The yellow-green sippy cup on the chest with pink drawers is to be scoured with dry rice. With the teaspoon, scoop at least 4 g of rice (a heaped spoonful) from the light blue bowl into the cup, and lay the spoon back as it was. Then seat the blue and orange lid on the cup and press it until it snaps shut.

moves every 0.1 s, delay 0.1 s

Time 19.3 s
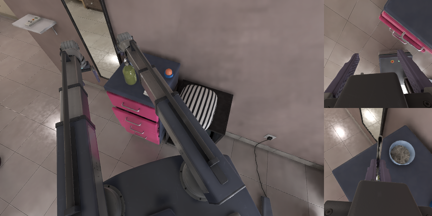C558 R439658454471578556589500545006e469609397 L395671404500600500596500529080e404609381

hold
hold
R501499499
R501504499e500505499 L500504499e500505500
R501512499e500514499 L500512499e500514500
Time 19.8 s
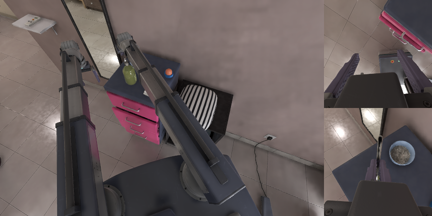C558 R439658454471578556589500545006e469609397 L395671404500600500596500529080e404609381

R500520499e500520500 L500521499e500520500
R500523499e499523500 L501524499e500523500
R500522499e500523499 L501522499e500523500
R501515499e500517499 L501516500e500517500
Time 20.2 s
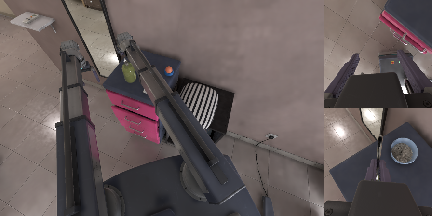C558 R439658454472578556589500545006e469610397 L395671404500600500596500529080e404610381

hold
hold
hold
hold
